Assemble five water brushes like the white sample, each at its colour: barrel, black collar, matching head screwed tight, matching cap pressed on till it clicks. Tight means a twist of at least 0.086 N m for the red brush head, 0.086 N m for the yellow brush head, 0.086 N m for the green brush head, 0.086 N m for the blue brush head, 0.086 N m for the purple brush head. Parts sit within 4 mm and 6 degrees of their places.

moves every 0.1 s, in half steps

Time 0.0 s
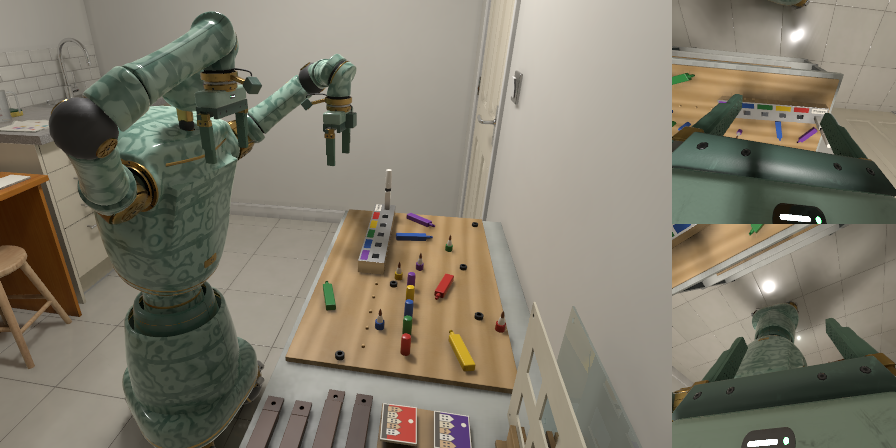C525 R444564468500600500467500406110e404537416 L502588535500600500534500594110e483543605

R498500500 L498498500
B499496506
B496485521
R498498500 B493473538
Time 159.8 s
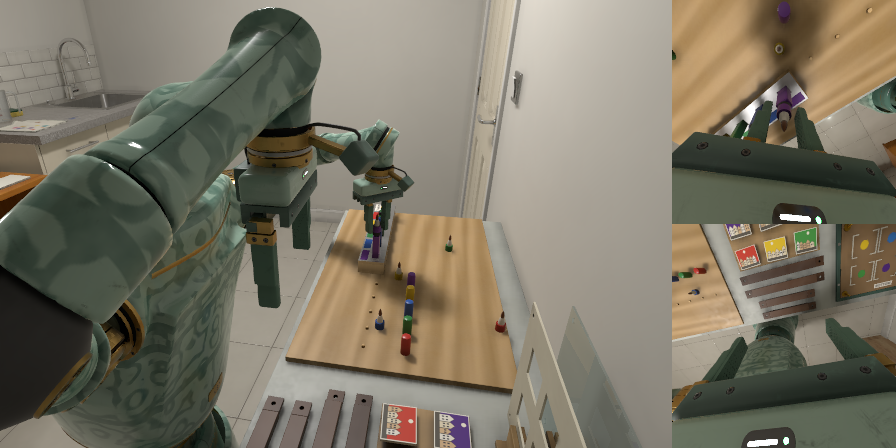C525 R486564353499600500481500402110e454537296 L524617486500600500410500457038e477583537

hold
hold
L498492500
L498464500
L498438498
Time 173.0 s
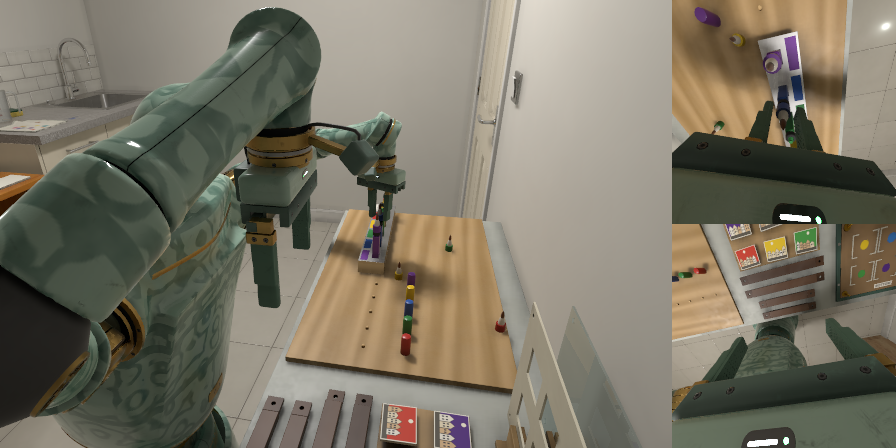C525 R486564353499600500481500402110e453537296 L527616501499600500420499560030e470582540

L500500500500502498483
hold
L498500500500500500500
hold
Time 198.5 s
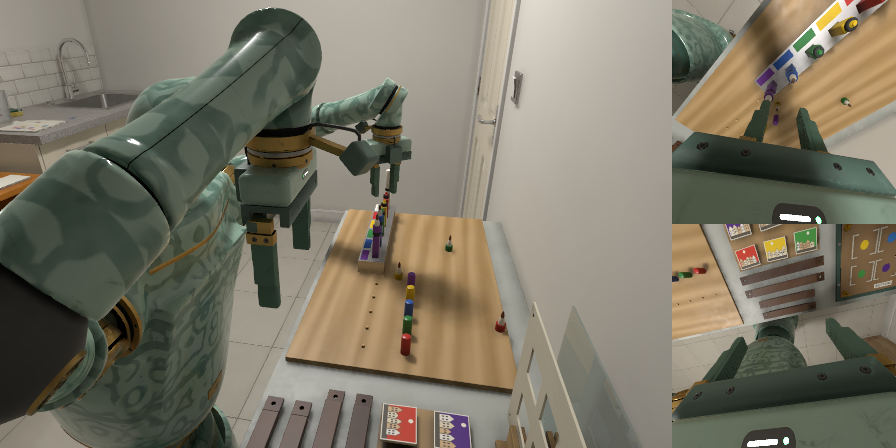C525 R486564353499600500481500402110e453536296 L528596493499600501591500541038e476567535

hold
hold
B500507499
B501520499
B501530498
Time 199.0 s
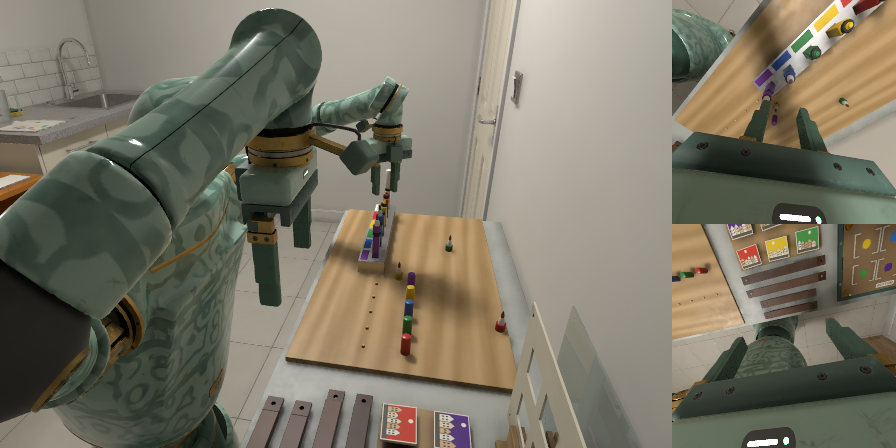C525 R487564356500600501481501402110e454536299 L529596496500600501591500541038e477567539

B501531498
B501522499
hold
hold
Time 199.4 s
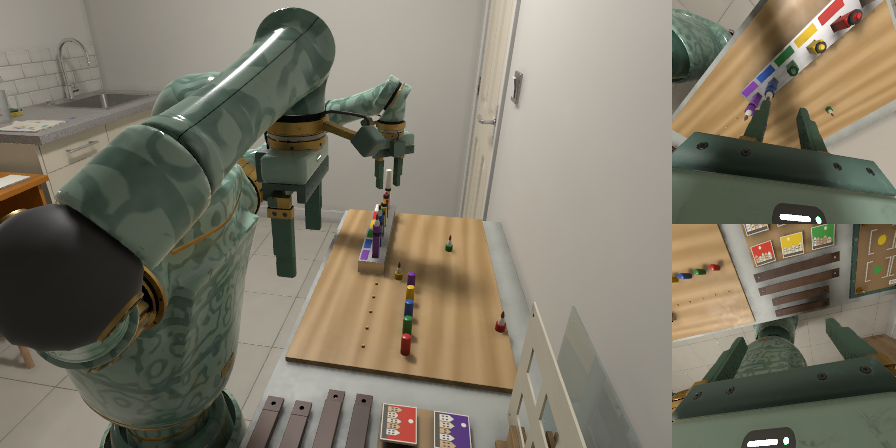C525 R489564367499600500480500402110e456536308 L532596506499600500591501541038e479567548

hold
hold
hold
hold
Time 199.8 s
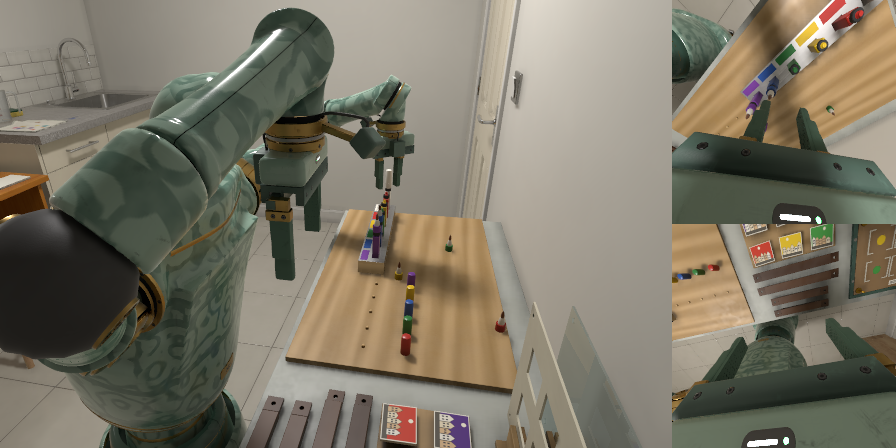C525 R489564366499600500480500402110e456536308 L532596505499600500591500541038e479567548

hold
hold
hold
L504492474500510500500
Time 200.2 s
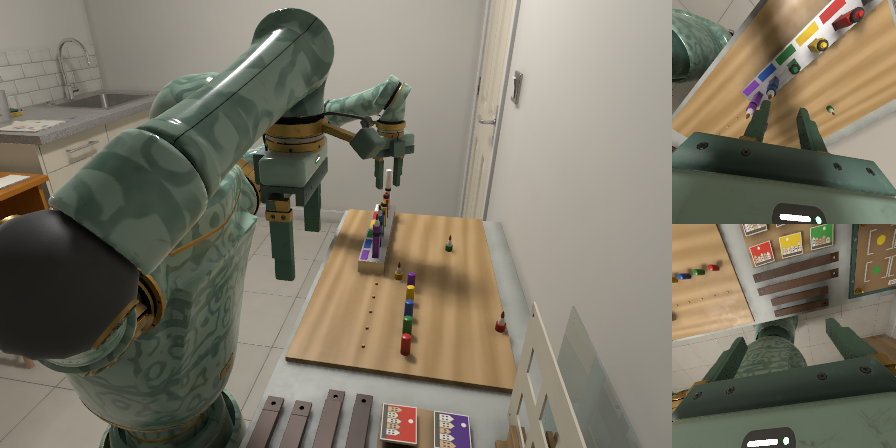C525 R489564365499600500480500402110e456536308 L532596505499600500591500541038e479567548

L509488443500518500500
L513502421500526498500
L515522411500530498500
L515544417500528500500
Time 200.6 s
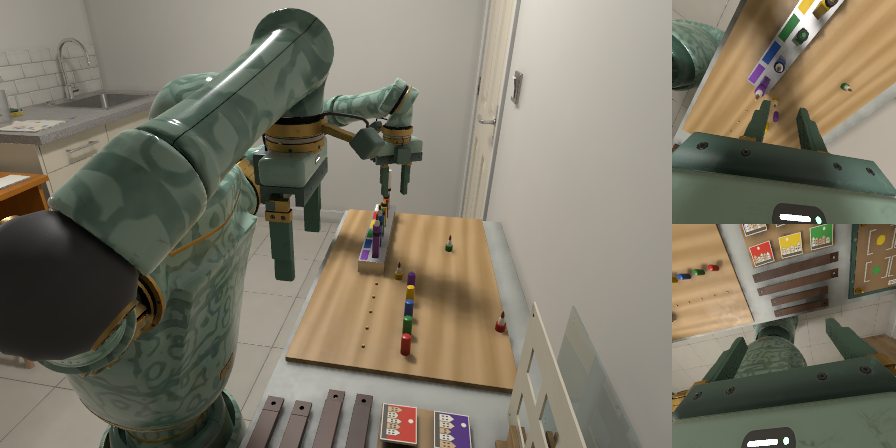C525 R489564365500600500480500402110e456536308 L535597490500600501597500524038e488561541

L514564425498524500500
L511578441498520500500
L508588457498516498500
L504586472498510498500
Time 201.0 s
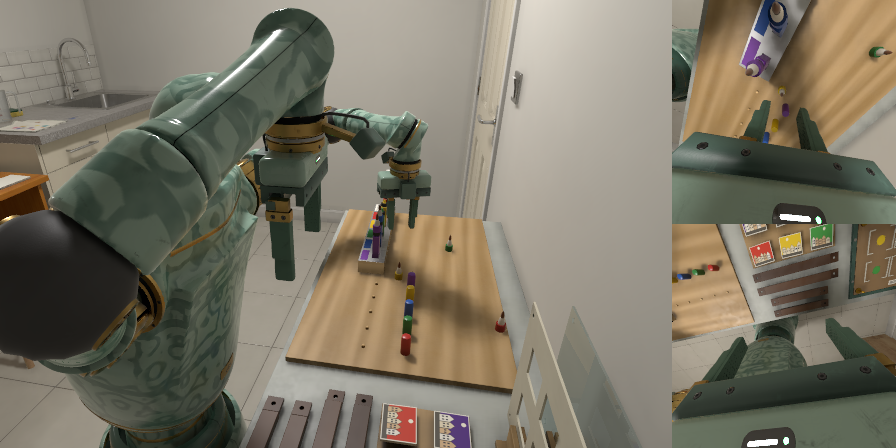C525 R489564365500600500480500402110e456536308 L537614476500600501600500508038e497565536

L501578484
L500560492
L500540498
L500520500
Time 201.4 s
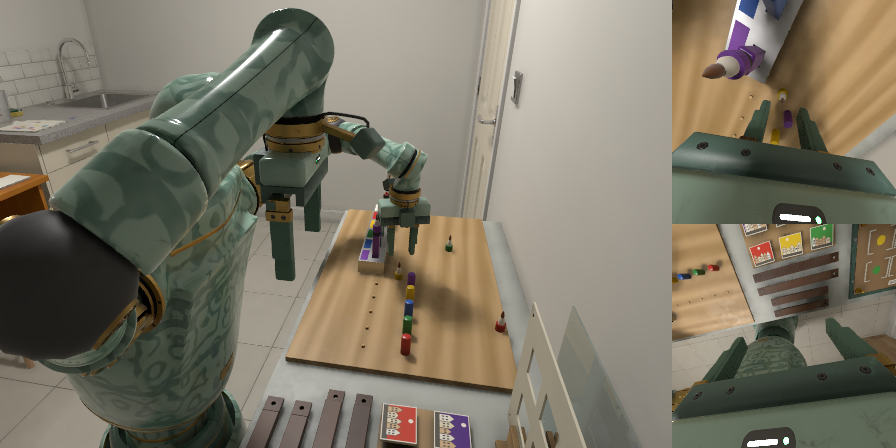C525 R489564365500600500480500402110e456536308 L537627474500600500600500506038e499571536

L498506500500502500500
hold
hold
hold
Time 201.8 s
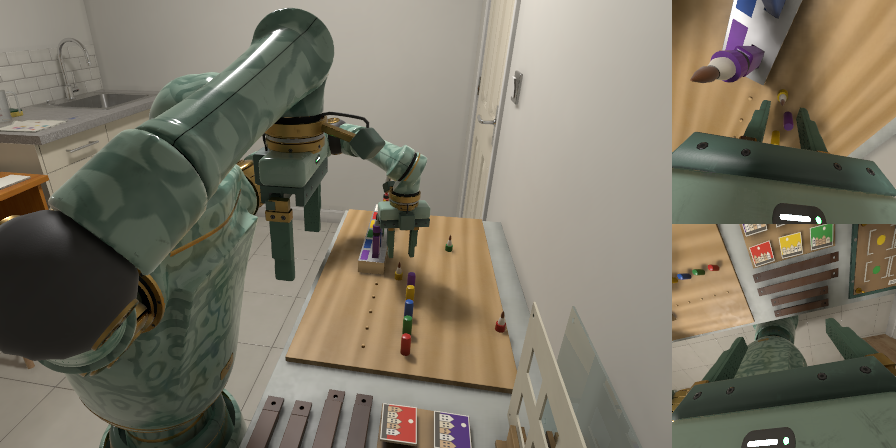C525 R489564365499600500480500402110e456536308 L537628474500600500600500506038e499571536

Re502508504 L498510500e500516504
L494520500
L496528500
L498528500500500498500
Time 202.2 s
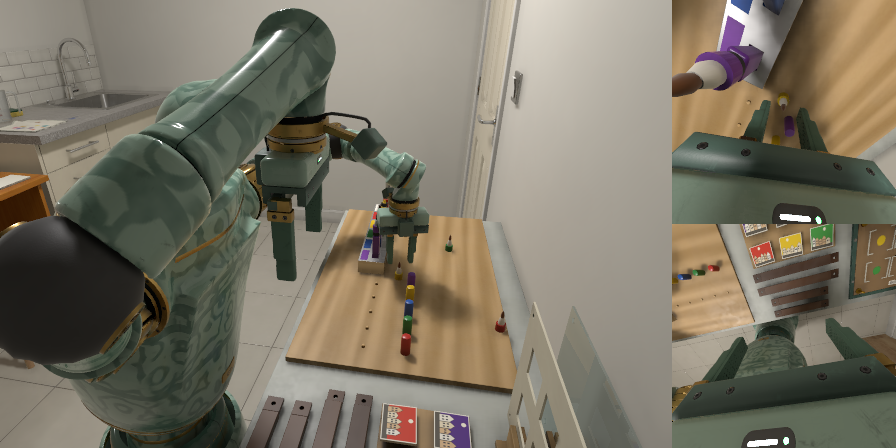C525 R489564365500600500480500402110e456537308 L537633474500600500600500506038e499574536

L498538502
L500544502
L500538500
L498526500
